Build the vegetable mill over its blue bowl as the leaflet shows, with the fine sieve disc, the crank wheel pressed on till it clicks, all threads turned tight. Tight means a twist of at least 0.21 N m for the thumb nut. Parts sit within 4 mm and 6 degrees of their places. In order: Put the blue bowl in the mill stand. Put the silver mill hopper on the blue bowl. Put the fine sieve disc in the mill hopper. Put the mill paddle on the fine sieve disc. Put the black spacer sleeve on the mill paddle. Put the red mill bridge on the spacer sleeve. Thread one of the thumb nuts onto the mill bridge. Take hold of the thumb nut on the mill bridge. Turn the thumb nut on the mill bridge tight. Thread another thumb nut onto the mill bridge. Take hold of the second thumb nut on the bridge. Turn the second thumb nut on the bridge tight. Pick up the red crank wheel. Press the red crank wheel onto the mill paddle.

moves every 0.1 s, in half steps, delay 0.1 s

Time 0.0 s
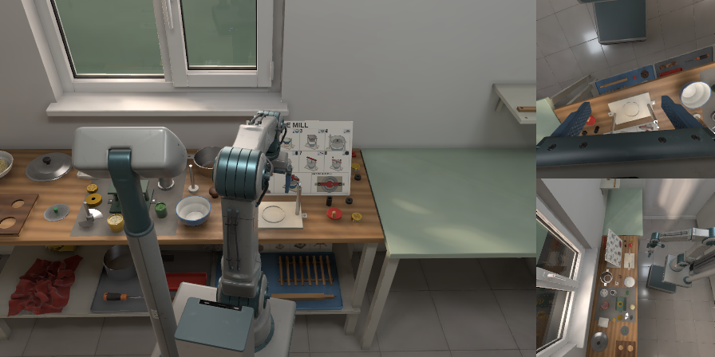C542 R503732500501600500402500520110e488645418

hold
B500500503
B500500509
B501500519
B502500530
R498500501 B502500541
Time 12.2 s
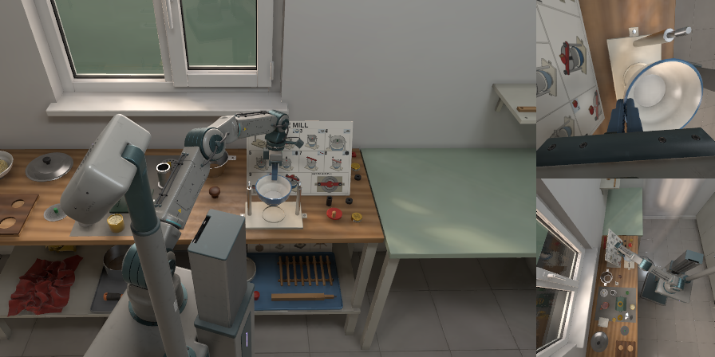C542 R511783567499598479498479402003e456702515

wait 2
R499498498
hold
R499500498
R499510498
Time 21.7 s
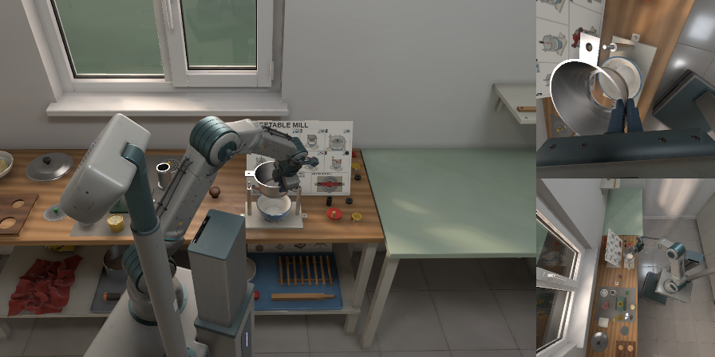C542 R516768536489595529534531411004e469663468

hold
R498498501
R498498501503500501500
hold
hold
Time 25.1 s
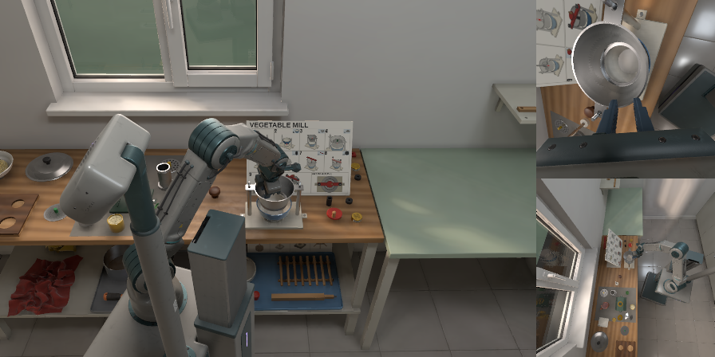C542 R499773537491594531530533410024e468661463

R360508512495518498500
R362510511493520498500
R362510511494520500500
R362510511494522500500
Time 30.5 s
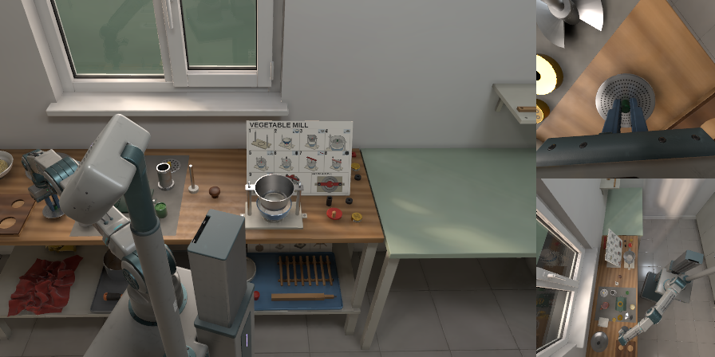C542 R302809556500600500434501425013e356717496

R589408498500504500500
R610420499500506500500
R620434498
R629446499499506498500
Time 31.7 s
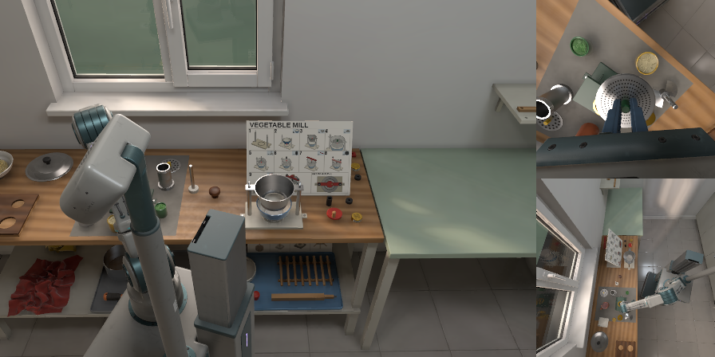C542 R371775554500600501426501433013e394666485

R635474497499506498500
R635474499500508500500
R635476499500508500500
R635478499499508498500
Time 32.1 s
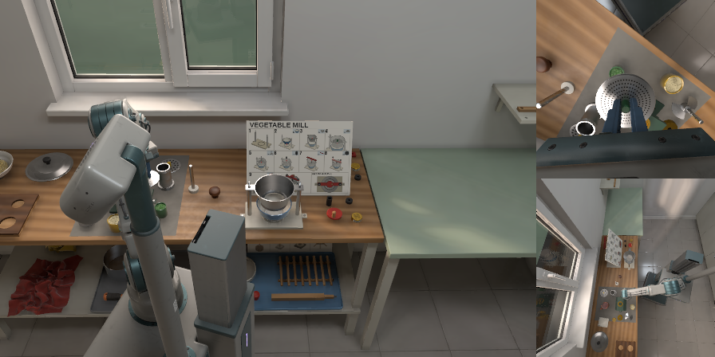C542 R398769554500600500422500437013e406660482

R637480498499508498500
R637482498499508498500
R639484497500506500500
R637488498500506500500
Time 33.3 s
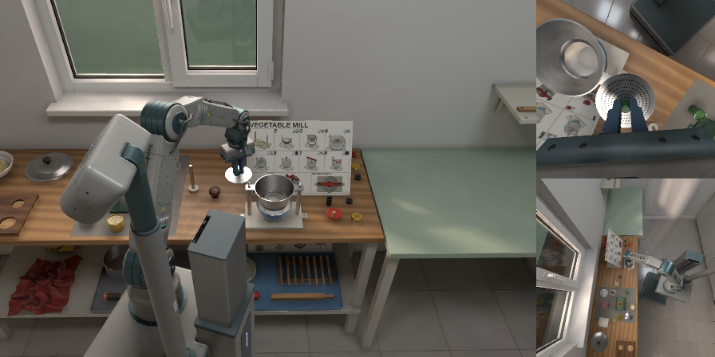C542 R482763552501600499414500449013e438663488

R622536497499506498500
R593548499
R565554498502502499500
R534548499
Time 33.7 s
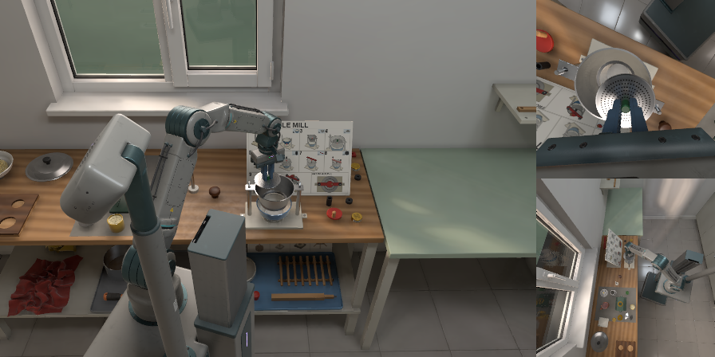C542 R506770551501600499413500451013e451672495

R513534500
R501518502
hold
hold
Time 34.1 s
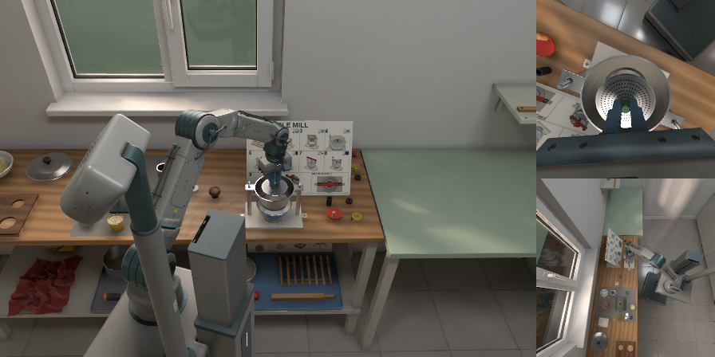C542 R511777551501600499413501452013e455676497

hold
R500514500
R500530500
R500544500
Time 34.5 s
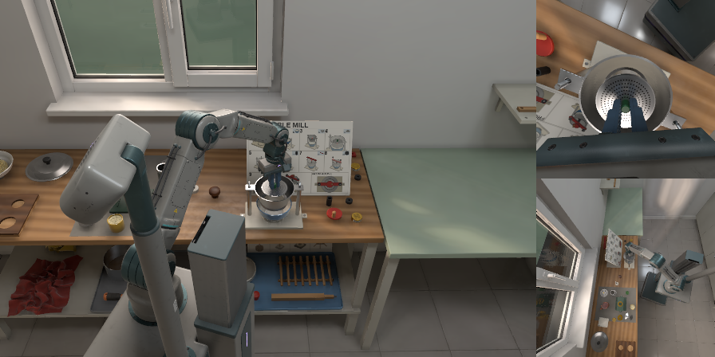C542 R511779551501600499413501451013e455677498

R500546500
R499548498498500501500
R500544500
R500532500
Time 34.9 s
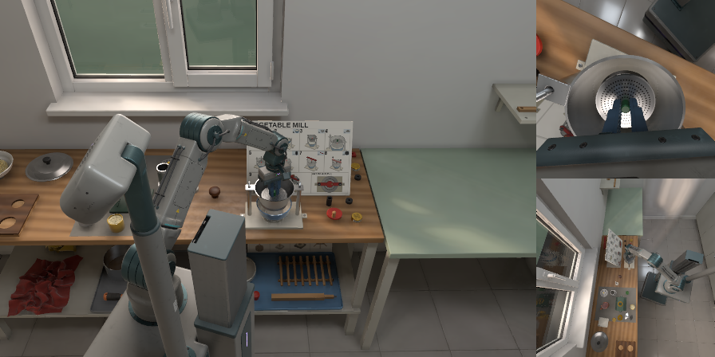C542 R511789551501600498413500451013e457681501

R500522500
R499516498
R500516500
hold
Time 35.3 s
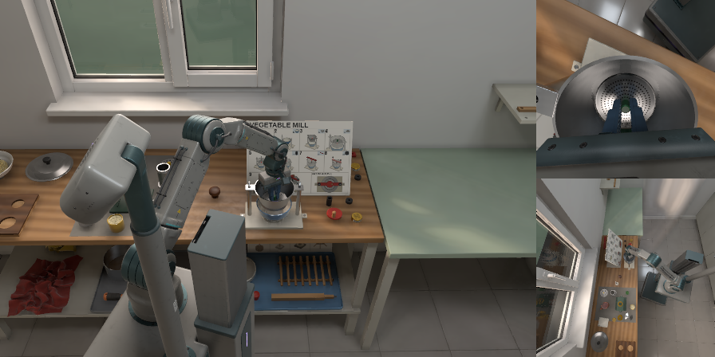C542 R511794551501600498413500451013e458683502

hold
R500500500
hold
hold
R500500500500500500517
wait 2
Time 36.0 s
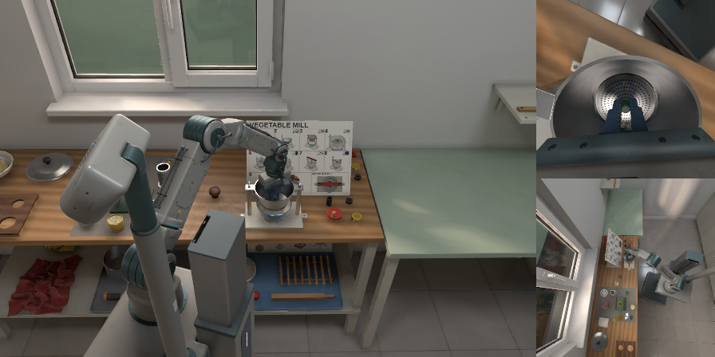C542 R511794551501600499413500451014e458684503

hold
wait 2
R500484500
R498462501
R494430500
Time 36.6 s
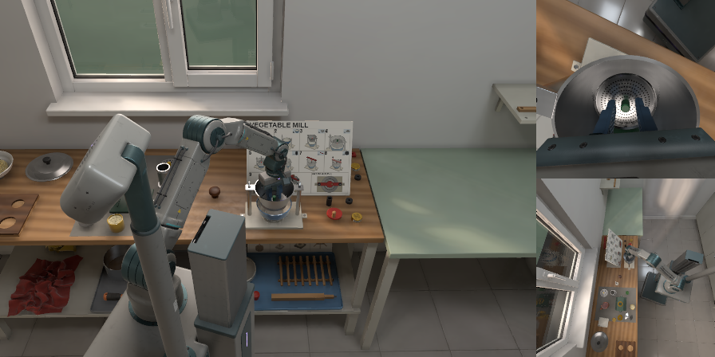C542 R511792551501600498413500451030e458684502

R485408501
R464392500
R435390497
R403410496500502500500
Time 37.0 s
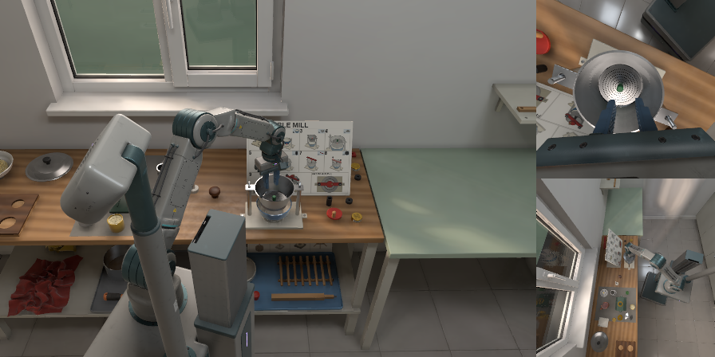C542 R506774551501600499413500451030e453675497

R380436496500502500503
R366466494
R359486493
R359502493
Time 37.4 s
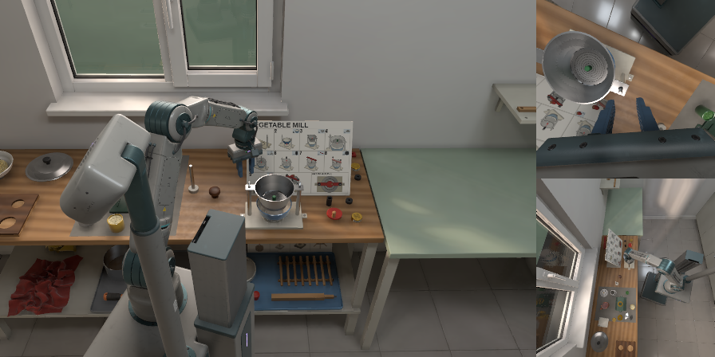C542 R481762550501600499412501452033e439663488

R358512493499502503500
R359518493
R359520493
R359520493500500500503
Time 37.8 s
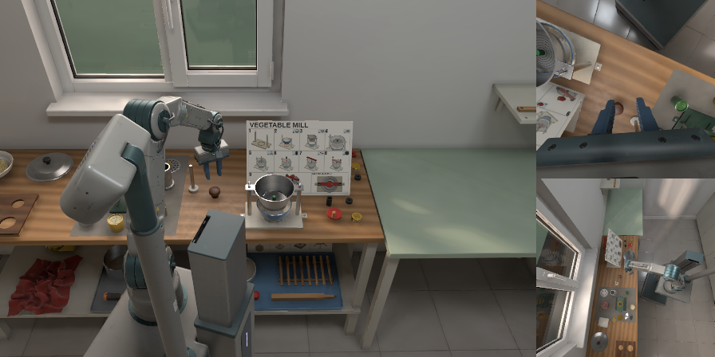C542 R453765549500600499412500453033e427658482

R359520493
R359520493500502500500
R359518493
R359520493
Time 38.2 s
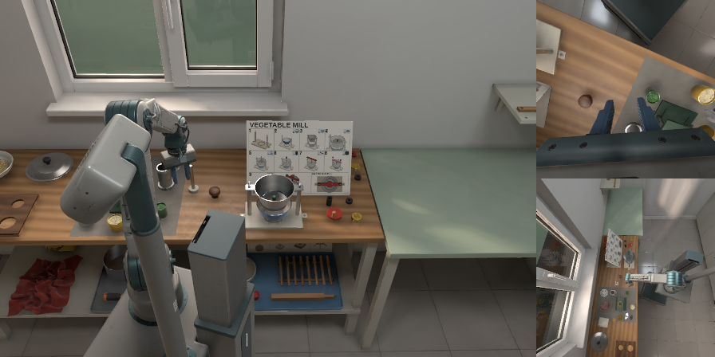C542 R424769548501600499411501454036e416657479

R360520494
R360520494501502502503
R359520493
R359520493
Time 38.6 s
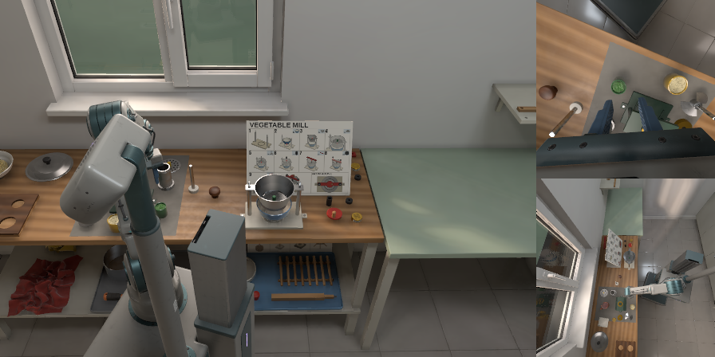C542 R396773547500600500411500455039e405659479

R359520493
R359522493
R361522492
R364524493500502500500
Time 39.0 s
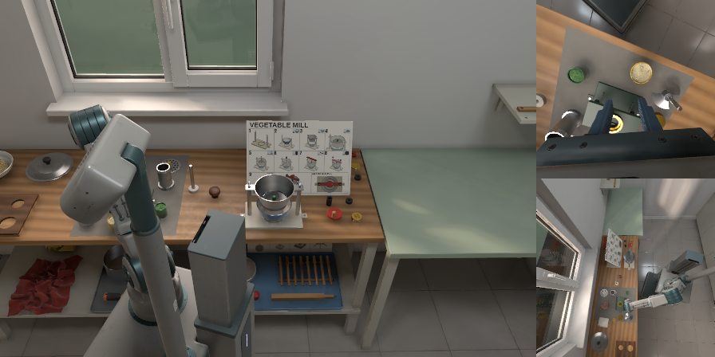C542 R367777546500600500411500455039e393664481

R371526495
R388530495
R411528495
R442526497
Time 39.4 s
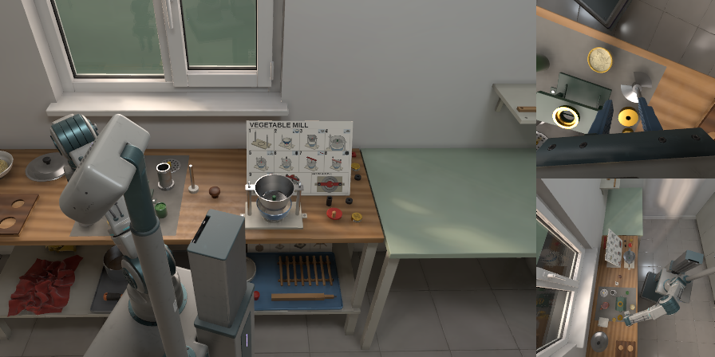C542 R343783545501600500410501456039e379672482

R467522497
R487514498
hold
hold
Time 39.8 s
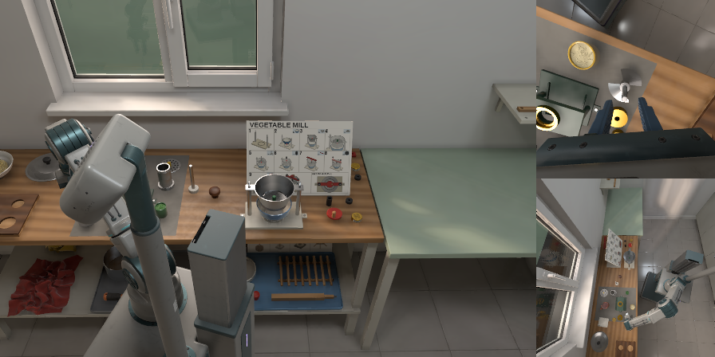C542 R336786545501600500410500456039e374677484

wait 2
R501518504
R503536508500502500500
R502554506
R501556504
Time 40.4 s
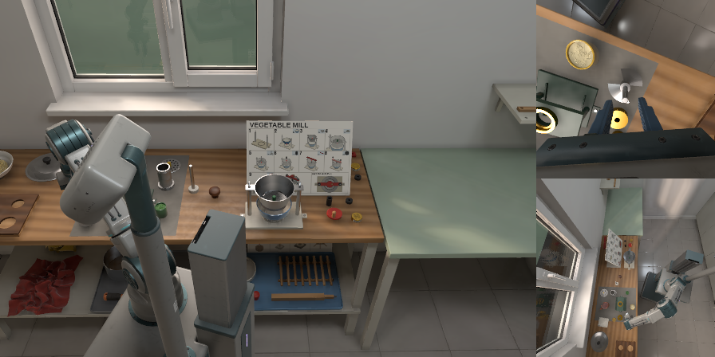C542 R337790545500600500410500456039e373679485

R500546500
R500532500
hold
hold
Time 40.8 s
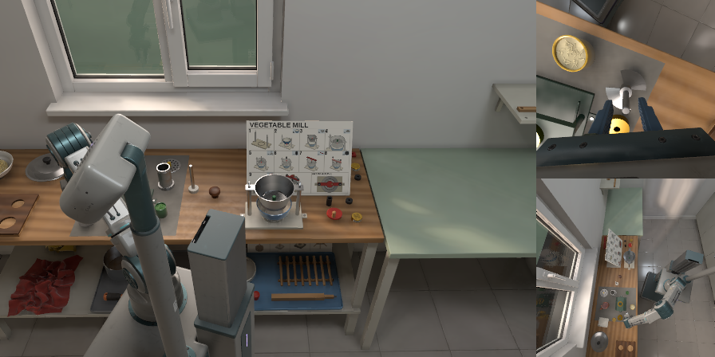C542 R337799546500600500410500456039e371683488

R500500500
R500500500500500500461
hold
hold
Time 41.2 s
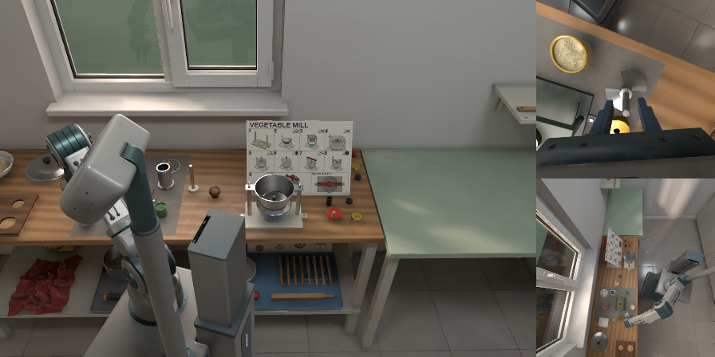C542 R337800546500600500410500456021e370684488

hold
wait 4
R500482500
R500460500
R500428500
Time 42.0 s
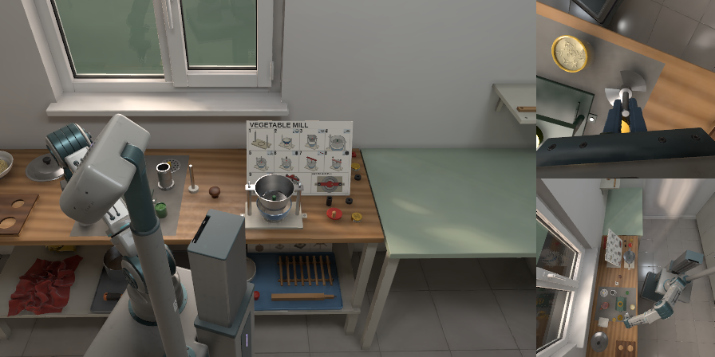C542 R337798546500600500410500456011e371683488

R500406500
R500400500
R500412500
R500436500
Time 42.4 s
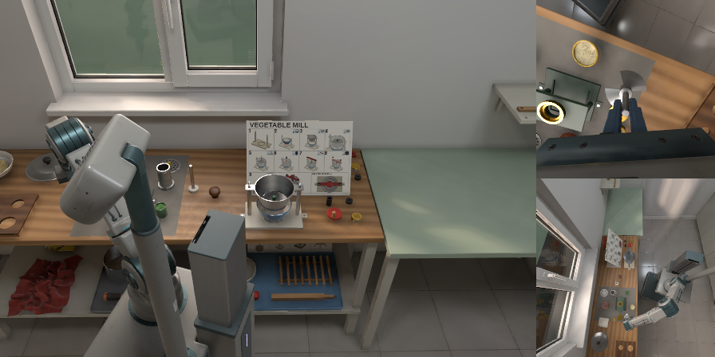C542 R337780546500600500410500456011e375675483

R500458500
R500478500
hold
hold
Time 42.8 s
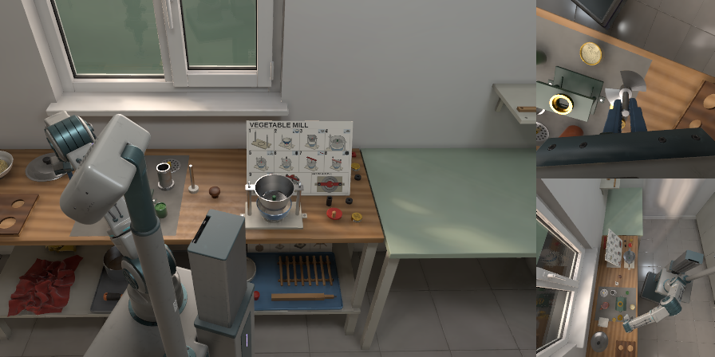C542 R337772546500600500410500456011e377672480

hold
B499500500
B495500499
B490500498
B485500497
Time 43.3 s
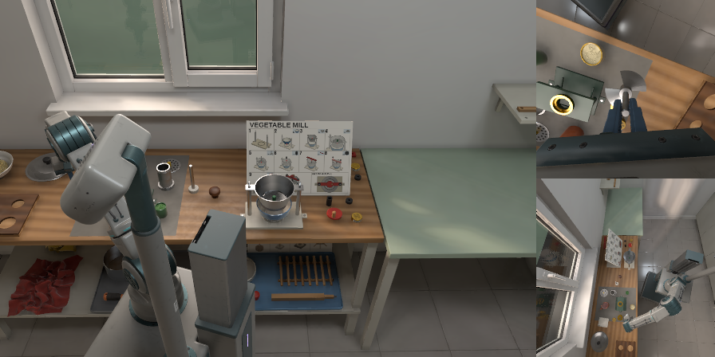C542 R338772546500600500410500457011e378672480

B479500496
B474500494
B468500493
B463500492
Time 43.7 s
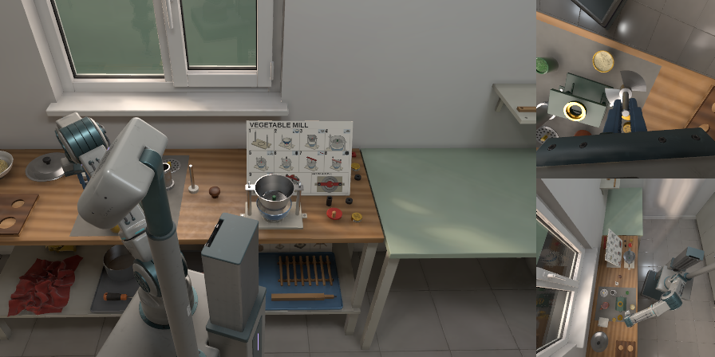C542 R347772544500600500410500457011e386672478

B458500492
B454500491
B450501490
B446501489
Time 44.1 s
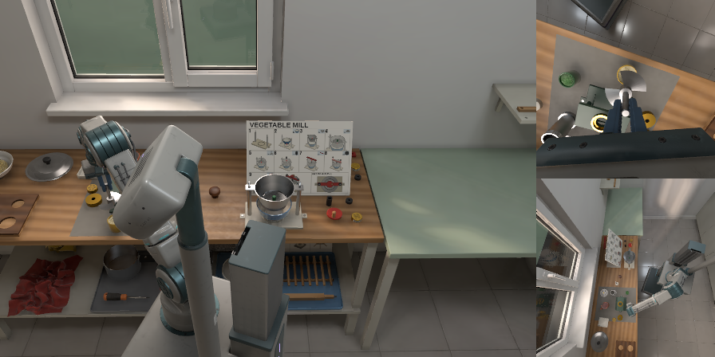C542 R366772541500600500409500459011e402672474

B441501489
B437501491
B434501489
B432501488
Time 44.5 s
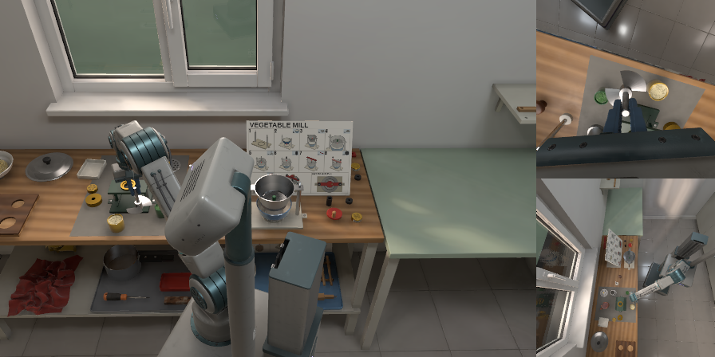C542 R393772536500600500407500462011e426672468

B429501488
B426501488
B424501487
B422501486
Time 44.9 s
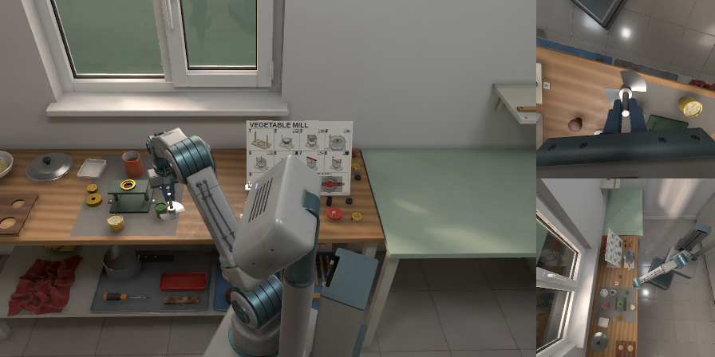C542 R425772528500600500406500466011e455672460

B421501486
B420501486
B420501485
B420501485
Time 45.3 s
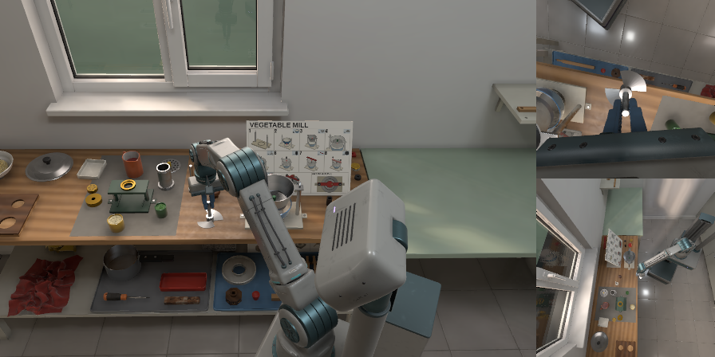C542 R459772519500600500405500470011e486672449

B420501486
B420501486
B421501486
B423501486
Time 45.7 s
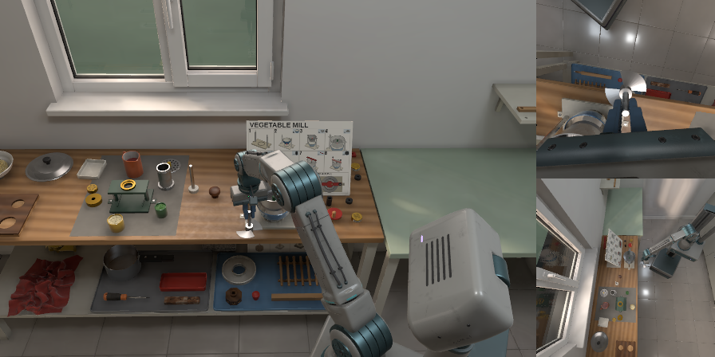C542 R494772508500600500404500473011e518672437

B425501487
B426501487
B429501487
B432501488
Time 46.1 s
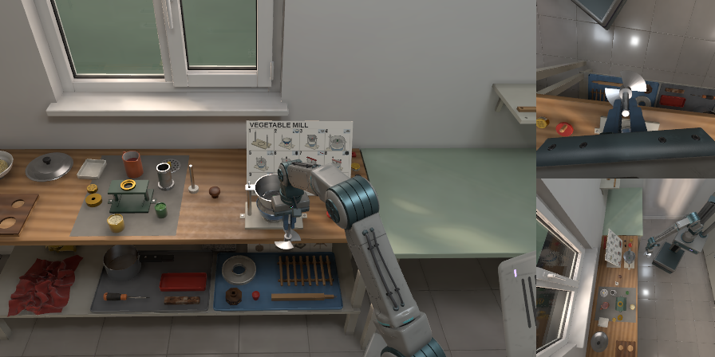C542 R526772496500600500403500477011e547672425

B435501489
B438501489
B442501490
B446501491
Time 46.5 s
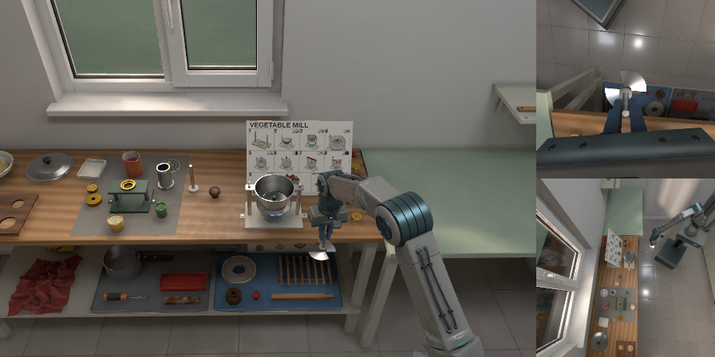C542 R553772485500600500402500481011e573672413

B450501492
B454501493
B459500494
B464500495
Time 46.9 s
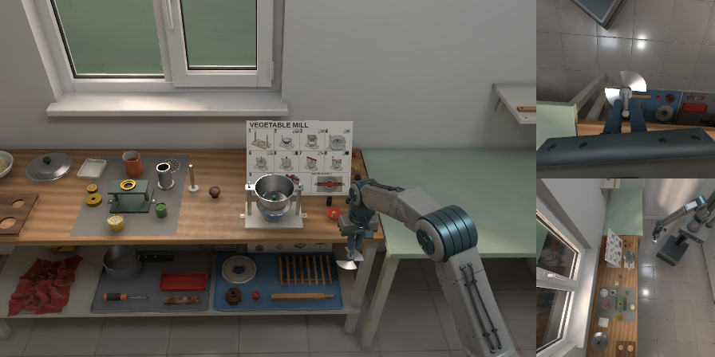C542 R573772476500600500401500483011e592672403

B470500495
B475500494
B480500496
B485500497
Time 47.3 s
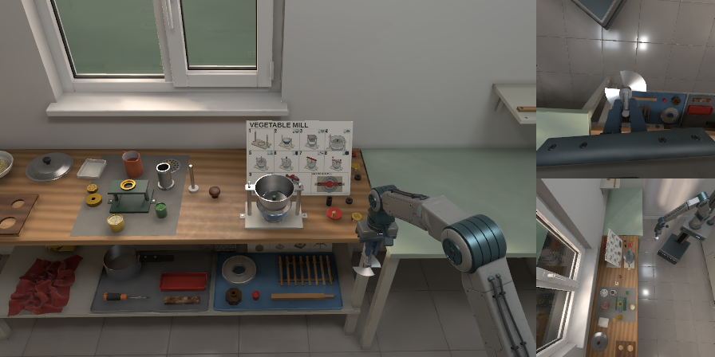C542 R585772471500600500401500484011e604672397

B490500498
hold
hold
hold
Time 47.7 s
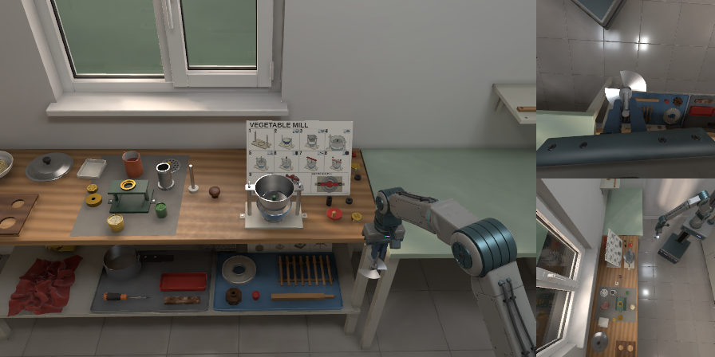C542 R588772469500600500401500485011e608672394

hold
hold
B502500498
B507500492
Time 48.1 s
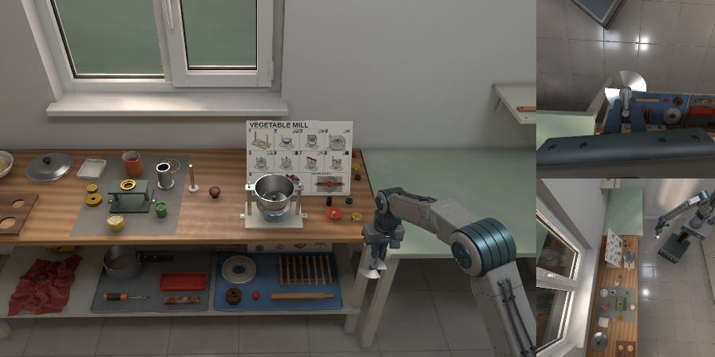C542 R588772469500600500401500485011e608672394

B515500482
B524499471
R501500502 B532499460
B540498452
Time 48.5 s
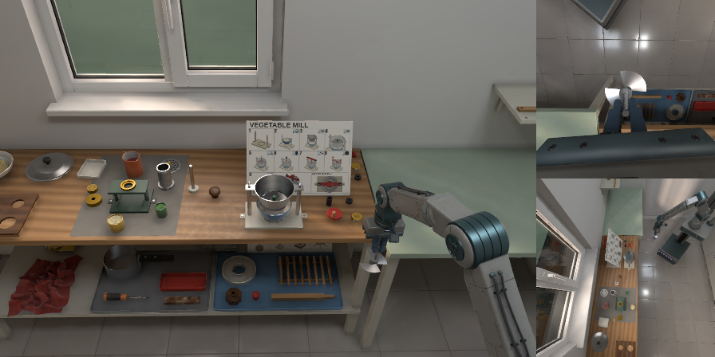C542 R590772476500600500401500490011e606672399

R501500502 B547498445
R501500502 B554497437
B560496431
R503500501 B565495424
